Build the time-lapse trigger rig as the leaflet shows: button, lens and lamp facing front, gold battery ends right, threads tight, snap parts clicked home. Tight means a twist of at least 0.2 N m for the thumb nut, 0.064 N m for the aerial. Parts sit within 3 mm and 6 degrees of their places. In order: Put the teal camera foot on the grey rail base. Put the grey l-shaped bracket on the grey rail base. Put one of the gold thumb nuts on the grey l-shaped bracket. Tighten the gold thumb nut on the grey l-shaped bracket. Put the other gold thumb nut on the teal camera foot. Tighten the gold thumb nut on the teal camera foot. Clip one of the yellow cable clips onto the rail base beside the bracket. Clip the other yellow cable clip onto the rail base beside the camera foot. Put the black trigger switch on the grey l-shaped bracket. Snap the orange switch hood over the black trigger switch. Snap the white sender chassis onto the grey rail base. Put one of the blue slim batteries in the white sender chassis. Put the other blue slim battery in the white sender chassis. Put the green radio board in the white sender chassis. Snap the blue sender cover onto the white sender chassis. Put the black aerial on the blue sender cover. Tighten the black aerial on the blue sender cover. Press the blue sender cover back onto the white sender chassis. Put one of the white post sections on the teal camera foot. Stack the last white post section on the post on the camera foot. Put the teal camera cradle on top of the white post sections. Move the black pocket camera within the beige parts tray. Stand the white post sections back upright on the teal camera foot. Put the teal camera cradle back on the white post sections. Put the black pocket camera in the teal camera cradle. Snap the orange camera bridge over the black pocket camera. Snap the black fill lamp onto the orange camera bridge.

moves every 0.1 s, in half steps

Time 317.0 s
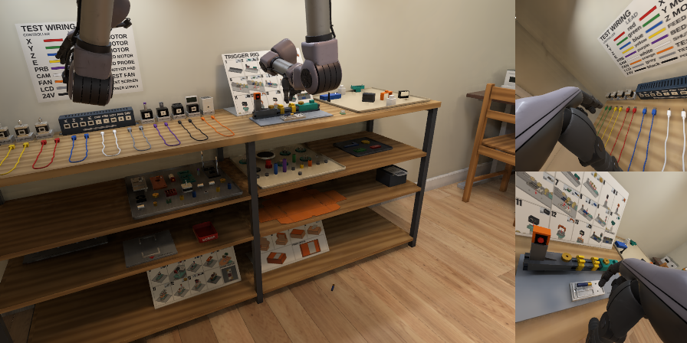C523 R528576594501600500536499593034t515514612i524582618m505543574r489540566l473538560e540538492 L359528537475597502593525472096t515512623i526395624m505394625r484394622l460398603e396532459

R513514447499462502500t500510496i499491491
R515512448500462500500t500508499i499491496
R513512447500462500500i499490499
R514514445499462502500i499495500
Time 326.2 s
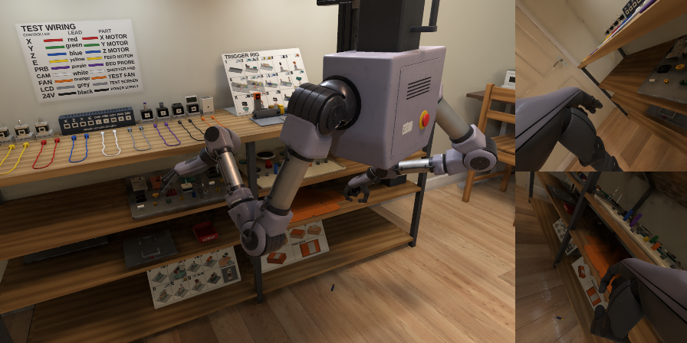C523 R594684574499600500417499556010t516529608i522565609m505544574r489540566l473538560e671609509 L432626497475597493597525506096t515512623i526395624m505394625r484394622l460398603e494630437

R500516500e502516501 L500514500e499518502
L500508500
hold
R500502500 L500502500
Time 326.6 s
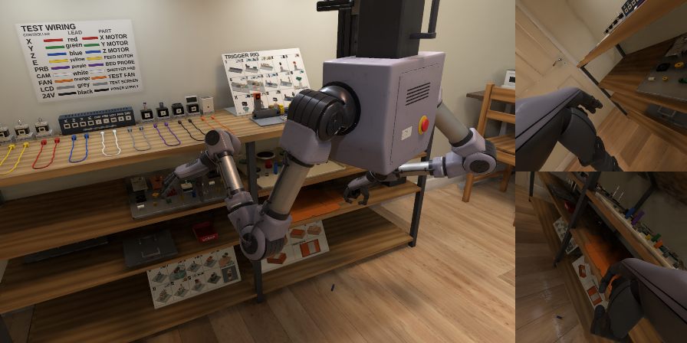C523 R594686574499600500417499556010t516529608i522565609m505544574r489540566l473538560e671611509 L432628497475597493597525505096t515512623i526395624m505394625r484394622l460398603e493632437

hold
hold
hold
R500502500 L500502500
R500508500e502508501 L500508500e500508500
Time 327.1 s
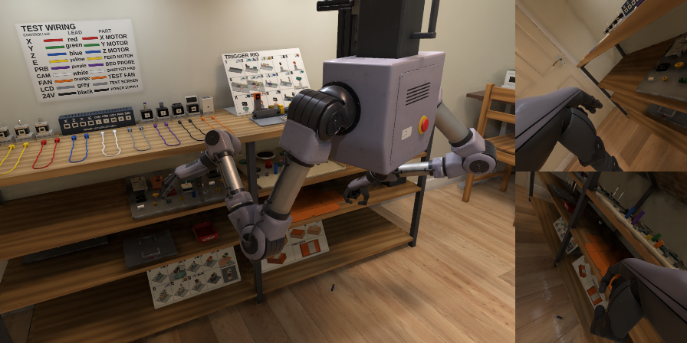C523 R594686574499600500417499556010t516529608i522565609m505544574r489540566l473538560e671611509 L432628497475597493597525505096t515512623i526395624m505394625r484394622l460398603e494632437

R500518500e502516501 L500518500e500518500
R500526500e502526501 L500526500e500528500
R500532500e502532501 L500532500e500534500
R500540500e500540500 L500540500e500540500
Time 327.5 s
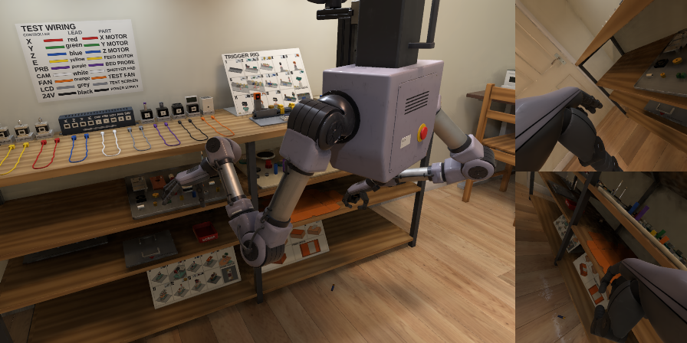C523 R594692574499600500417499556010t516529608i522565609m505544574r489540566l473538560e671616509 L432634497475597493597525505096t515512623i526395624m505394625r484394622l460398603e494637437

R500550500e497546498 L500548500e504544498
R500552500e493548496 L500552500e507544497
R500550500e495546497 L500550500e507544497
R500544500e498544499 L500544500e503542499
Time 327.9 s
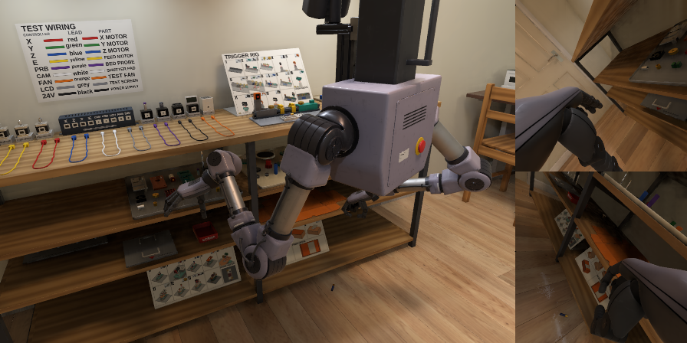C523 R594703574500600500417500556010t516529608i522565609m505544574r489540566l473538560e670626508 L432645497475597493597525505096t515512623i526395624m505394625r484394622l460398603e495646437

R500542500e500542500 L500542500e500542500
R500540500e500542500 L500542500e500542500
R500540500e502542501 L500542500e500542500
R500540500e500540500 L500540500e500542500
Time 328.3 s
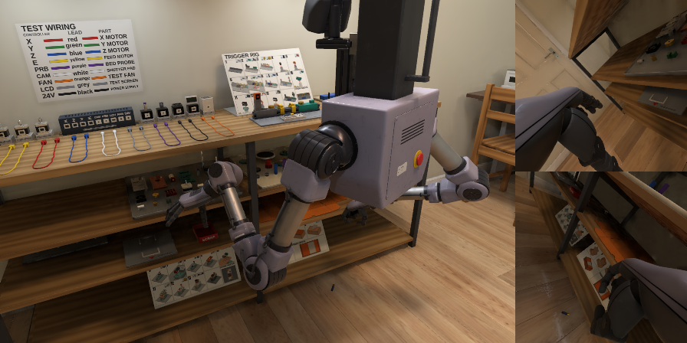C523 R594712574500600500417500556010t516529608i522565609m505544574r489540566l473538560e670635508 L432654497475597493597525505096t515512623i526395624m505394625r484394622l460398603e495655437

R500540500e500542500 L500540500e500542500
R500542500e500542500 L500542500e500542500
R500542500e500542500 L500542500e500542500
R500542500e500542500 L500542500e500542500
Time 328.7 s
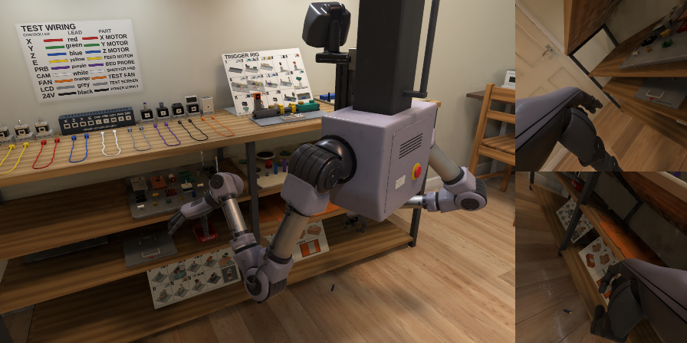C523 R594721574499600500417499556010t516529608i522565609m505544574r489540566l473538560e670644508 L432663497475597493597525505096t515512623i526395624m505394625r484394622l460398603e495664437

R500542500e500542500 L500542500e500540500
R500542500e500542500 L500542500e500542500
R500544500e500544500 L500544500e501544498
R500540500e502542501 L500540500e500542500
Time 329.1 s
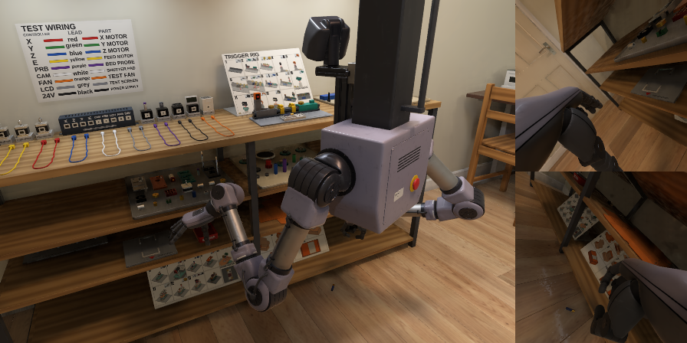C523 R594730574500600500417500556010t516529608i522565609m505544574r489540566l473538560e670653508 L432672498475597493597525505096t515512623i526395624m505394625r484394622l460398603e495673437

R500542500e500544500 L500542500e500542500
R500538500e502540501 L500538500e497540501
R500540500e500542500 L500540500e500542500
R500544500e498542499 L500544500e501542498
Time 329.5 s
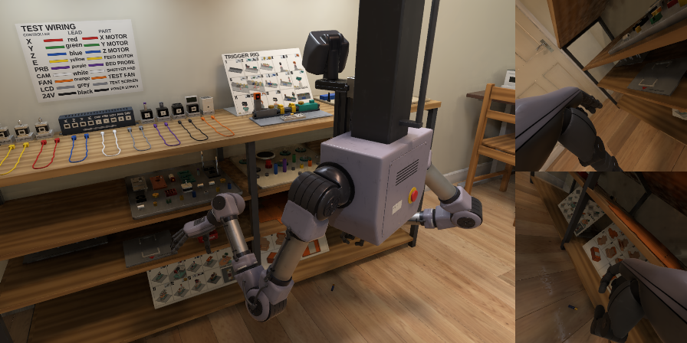C523 R594738574500600500417500556010t516529608i522565609m505544574r489540566l473538560e670662508 L432680498475597493597525505096t515512623i526395624m505394625r484394622l460398603e494682437

R500544500e498542499 L500544500e501542498
R500542500e500542500 L500542500e500542500
R500540500e500542500 L500540500e500542500
R500538500e502540501 L500538500e500540500
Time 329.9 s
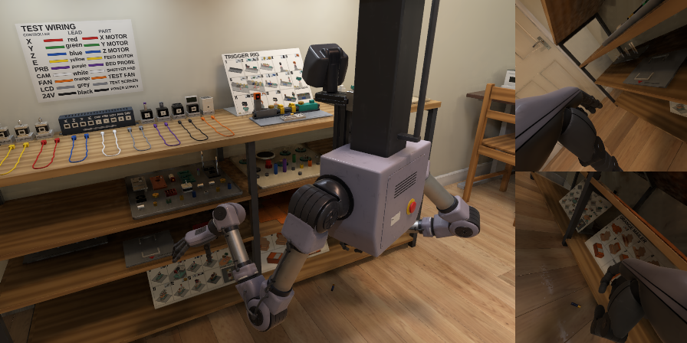C523 R594747574499600500417499556010t516529608i522565609m505544574r489540566l473538560e670671508 L432689497475597493597525505096t515512623i526395624m505394625r484394622l460398603e495691437

R500540500e500540500 L500540500e500542500
R500540500e500542500 L500540500e500542500
R500538500e503540502 L500538500e497542501
R500530500e508534505 L500530500e492540505
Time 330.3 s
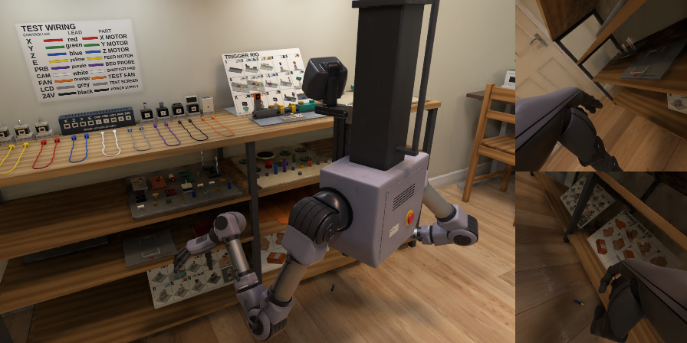C523 R594756574499600500417499556010t516529608i522565609m505544574r489540566l473538560e670679508 L432698497475597493597525506096t515512623i526395624m505394625r484394622l460398603e494700437

R500522500e507524504 L500520500e493528503
R500514500e502514501 L500512500e499516502
hold
R500502500
L500502500
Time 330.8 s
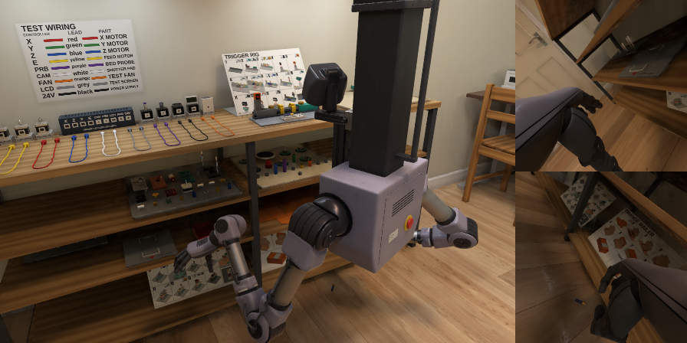C523 R594758574499600500417499556010t516529608i522565609m505544574r489540566l473538560e671683509 L432700497475597493597525505096t515512623i526395624m505394625r484394622l460398603e493704437

hold
hold
R494520506
R488542511
R479566515500498500500
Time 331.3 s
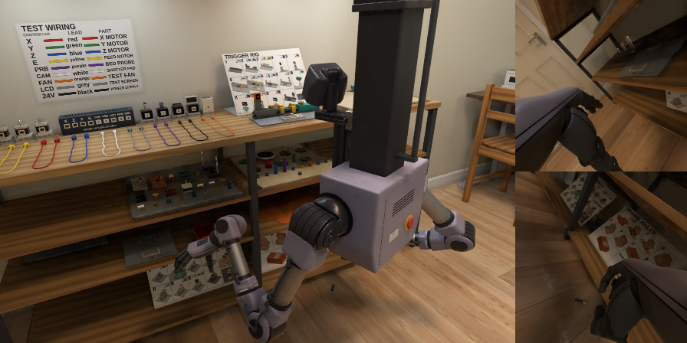C523 R594761575500600500417500556010t516529608i522565609m505544574r489540566l473538560e667687508 L432700498475597493597525505096t515512623i526395624m505394625r484394622l460398603e493704437

R473582520
R469594523500498500500
R470596524
R472596525500498500500
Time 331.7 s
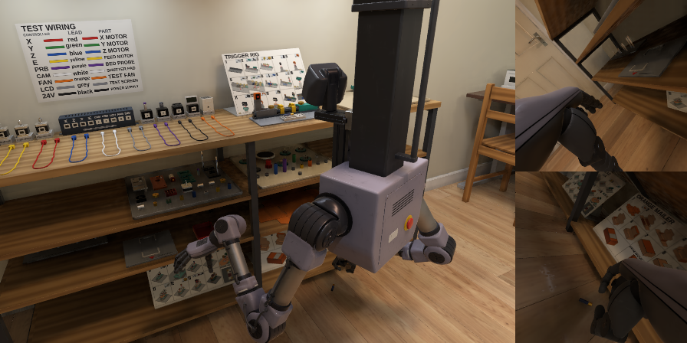C523 R587781580499600500416500555010t516529608i522565609m505544574r489540566l473538560e651699508 L432700497475597493597525505096t515512623i526395624m505394625r484394622l460398603e494704437

R472592525
R475580524
R478568524501500498500
R481560526
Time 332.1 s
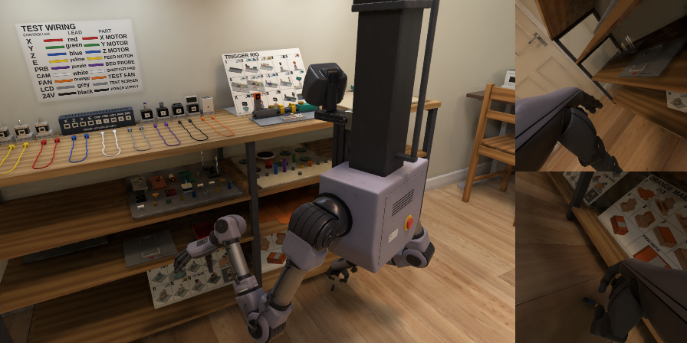C523 R581799585500600500416500554010t516529608i522565609m505544574r489540566l473538560e636706514 L432700497475597493597525505096t515512623i526395624m505394625r484394622l460398603e494704437

R483558527
R488546523
R488536518
R493520510
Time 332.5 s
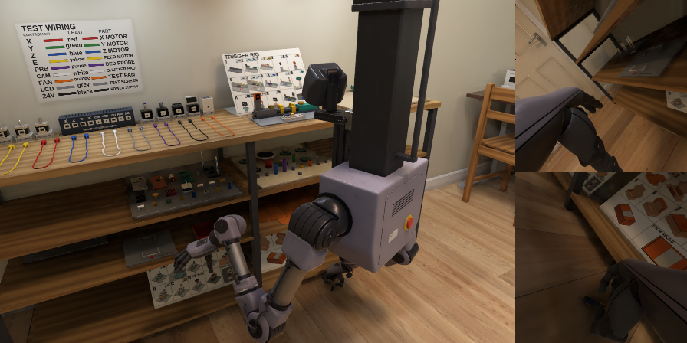C523 R579808589500600500416500554010t516529608i522565609m505544574r489540566l473538560e626708523 L432700498475597493597525505096t515512623i526395624m505394625r484394622l460398603e494704437

hold
hold
hold
hold
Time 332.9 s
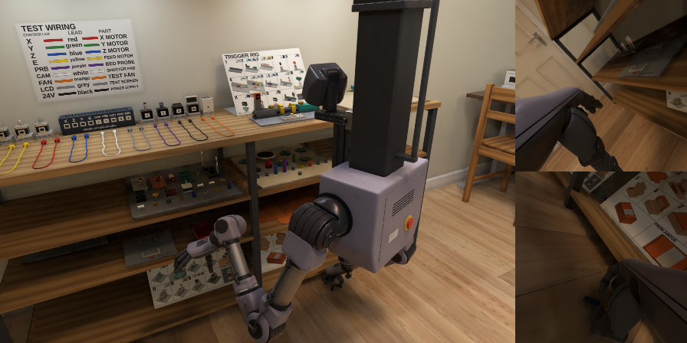C523 R578810590500600500416500554010t516529608i522565609m505544574r489540566l473538560e625708523 L432700497475597493597525505096t515512623i526395624m505394625r484394622l460398603e493704437

hold
R499500502
R497502501
hold
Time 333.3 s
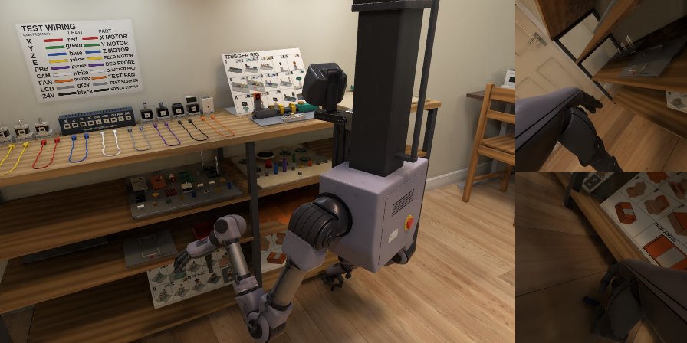C523 R578810590500600500416500554010t516529608i522565609m505544574r489540566l473538560e624708523 L432700497475597493597525505096t515512623i526395624m505394625r484394622l460398603e493704437

R500500500
hold
hold
R500512500
R503524499
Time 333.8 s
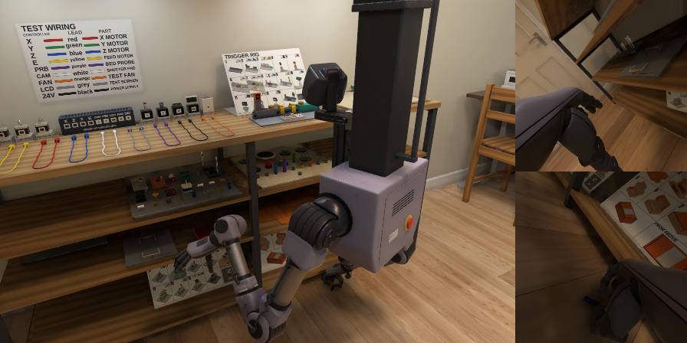C523 R578810590500600500416500554010t516529608i522565609m505544574r489540566l473538560e624708524 L432700497475597493597525505096t515512623i526395624m505394625r484394622l460398603e493704437

R500526500
R500520500
R500514500t500500501i500500501
hold
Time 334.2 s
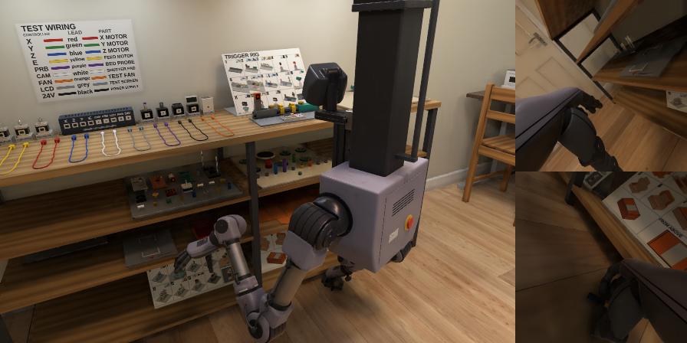C523 R578814590500600500416500554011t516528607i522564608m505544574r489540566l473538560e621708526 L432700497475597493597525505096t515512623i526395624m505394625r484394622l460398603e494704437

Rt500501501i500500501r500500499
Rt500504500i500498500m500500498r500500498l500500498
R501510498t501506500i500496500m500500497r500500497
R501506498t500505500m500500497r500500497l500500497
R501502498i500497500m500500497r500500497
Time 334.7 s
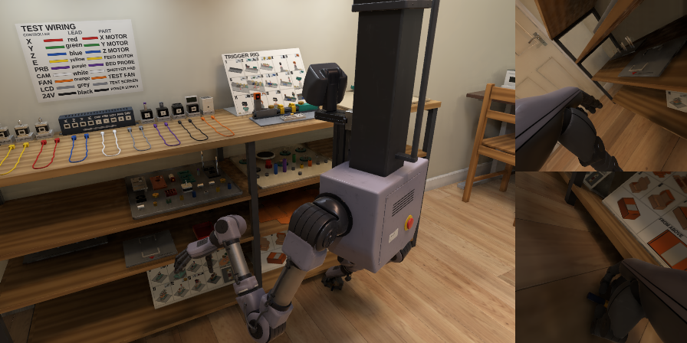C523 R578814590500600500416500554008t516530606i522561607m505544571r489540564l473538558e621709526 L432700497475597493597525505096t515512623i526395624m505394625r484394622l460398603e494704437

Rm500500497r500500497l500500498
Rt500503500i500499500m500500497r500500497l500500498
Rm500500497r500500497l500500498
Ri500498501m500500497r500501497l500500498
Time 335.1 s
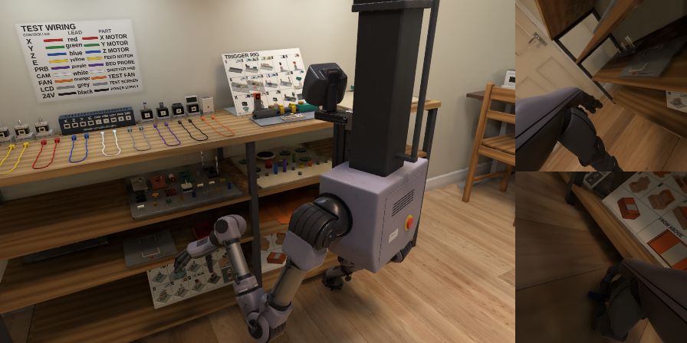C523 R578814590500600500416500554004t516533606i522560607m505544568r489540560l473538555e622709526 L432700497475597493597525505096t515512623i526395624m505394625r484394622l460398603e493704437

Rm500500497l500501498
Rt500502500l500501498
Rt500502500i500498500m500501498r500501499
R502502497l500501499
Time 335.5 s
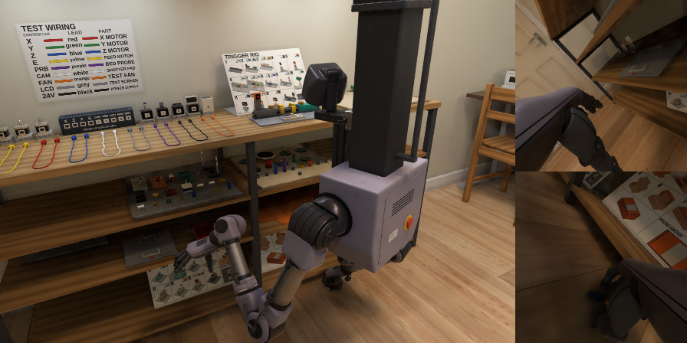C523 R578814590500600500416500554002t516535606i522558608m505544564r488541558l473539553e622709526 L432700498475597493597525505096t515512623i526395624m505394625r484394622l460398603e493704437

Rt500502500
Rt500502500i500498500
R502496497
R502490497t500502500
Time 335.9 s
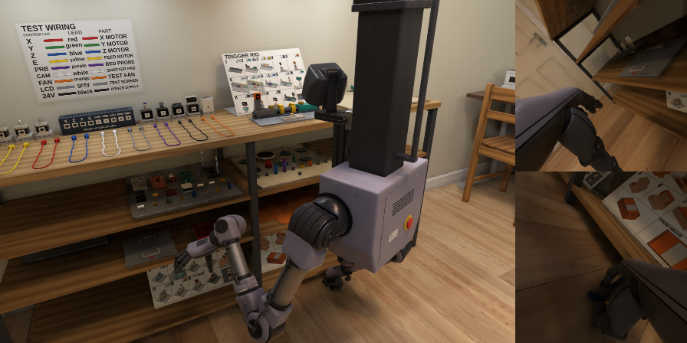C523 R578814590500600500416500554000t516536607i522557608m505545564r488542557l472539552e622709526 L432700498475597493597525505096t515512623i526395624m505394625r484394622l460398603e493704437

R501484498t500503500i500498500
R500482500m500500501
R500482500i500497499
R499482502t501503499
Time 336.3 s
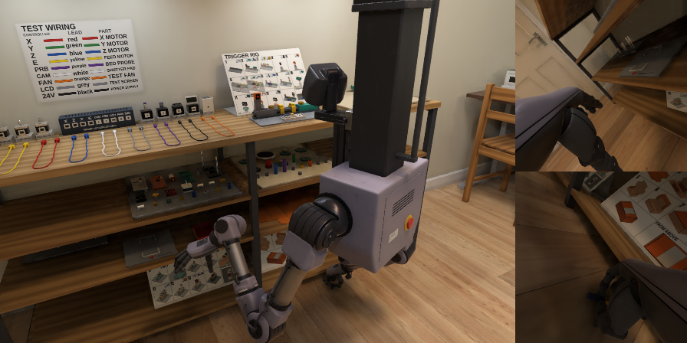C523 R578810590500600500416500554000t515537607i522557609m505545564r488542557l472539552e625708523 L432700497475597493597525505096t515512623i526395624m505394625r484394622l460398603e493704437

Ri500496499
hold
R500500500
Rt501504499
